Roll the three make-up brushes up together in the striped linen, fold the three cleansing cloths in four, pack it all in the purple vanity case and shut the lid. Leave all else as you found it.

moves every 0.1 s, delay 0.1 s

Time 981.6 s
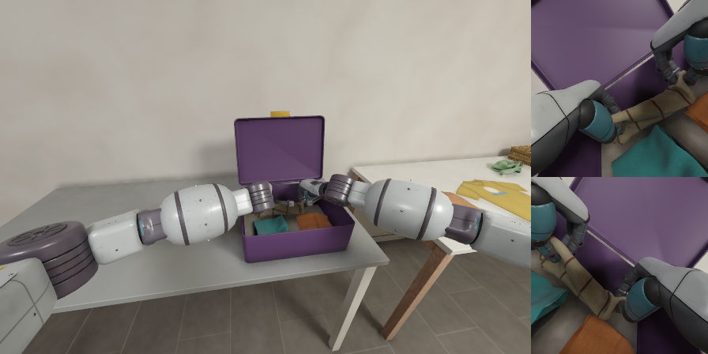C530 R546629418493596529471470591000t519552650i530568653m506567652e643571302 L504628410500596529504529404000t522446651i529428654m506433653e406576307 E492530

R500505500 L499505501e501498501
R500505500 L499504500500499501500
R500505500 L499503501
R500505501 L500505501500500500500
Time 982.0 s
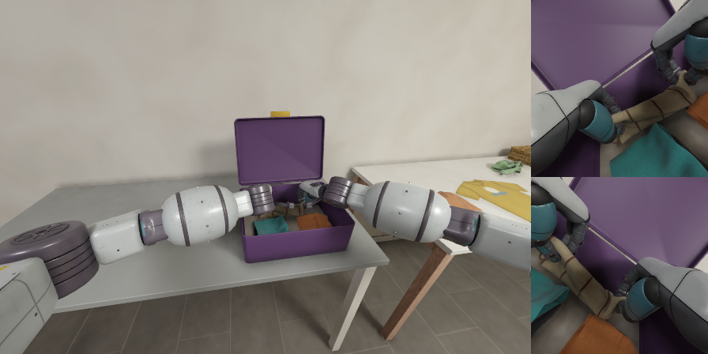C530 R546631418493596529471470591000t519552650i530568653m506567652e643572302 L503630410499596529505529404000t522446651i529428654m506433653e407576307 E492530

R500505501 L500505501
R500505501 L500504500
R500505500 L500504500
R500505500 L500504501
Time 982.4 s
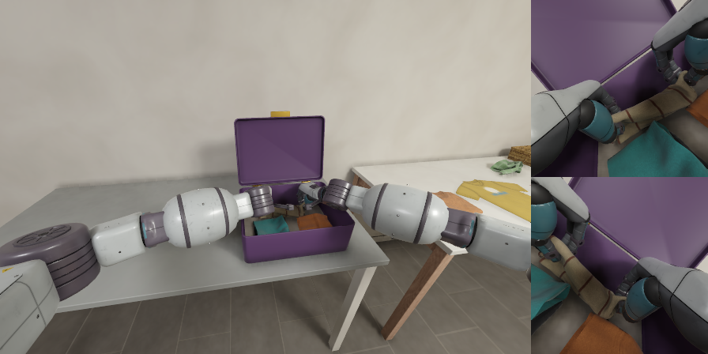C530 R545633418493596529471470591000t519552650i530568653m506567652e642573302 L503632410499596529505529404000t522446651i529428654m506433653e407577307 E492530

R500505501500499500500 L500504501
R500505501 L500504501
R500504500 L500504500
hold
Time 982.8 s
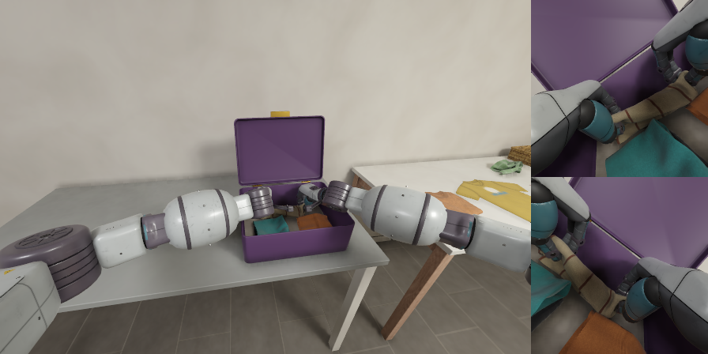C530 R545635418493596529470471591000t519552650i530568653m506567652e642574302 L503634411499596529505529405000t522446651i529428654m506433653e407578306 E492530

L500501500
R500500500
hold
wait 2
Rt504511496i500491497m500498499 L500500499t502489496i500512496m500502499
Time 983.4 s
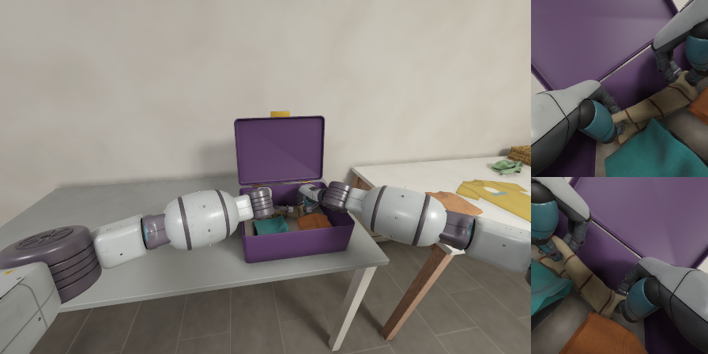C530 R545635418493596529470470591000t519552650i530568653m506567652e642574302 L503634411499596529505529405000t522446651i529428654m506433653e407578306 E492530

Rt503498501i500501500m500504501 L500500498t500504501i500503499m500495501
R500500499t502492503i500505501m500506502 Lt500509502i501500500
Rt502487503i499509501m500509502 L500500499t500515503i500495501m500491502
Rt501491502i500505501m500504501 L500500499t500510502i500497501m500497501
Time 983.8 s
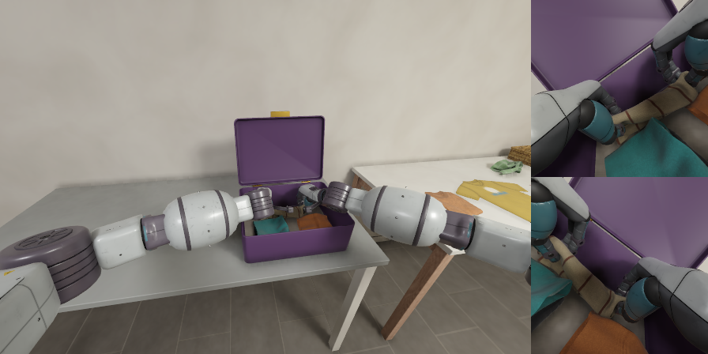C530 R545635418493596529470470591004t521547652i530571654m506572654e642574302 L503634410499596529505529405002t522451652i530429654m506429654e407578306 E492530

R500500499t500493501i500505501m500504501 L501500498t500507501i500495501m500496501
Rt500498500i500501500m500501500 Lt500501500i500499500m500499500
Rt500496500i500504500m500504500 L500500498t500503500i500496500m500496500
R500500499t500499500i500501500m500501500 Lt500500499i500500499m500499500
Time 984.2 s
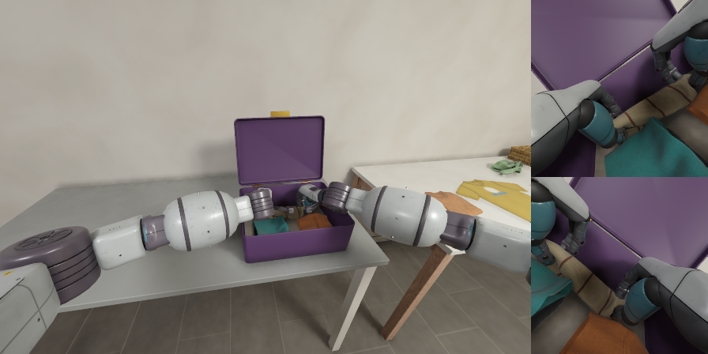C530 R545635418493596529470470591017t521539653i530577655m506577655e642574302 L503634410499596529505529405015t522460653i530424655m506425655e407579306 E492530

Rt500497500i500503500m500503500 L500499499t500503500i500497500m500496500
R501500499t500495500i500505500m500505500 L500499499t500506500i500494500m500494500
Lt500509500i500491500m500491500
Lt500510500i500490500m500490500
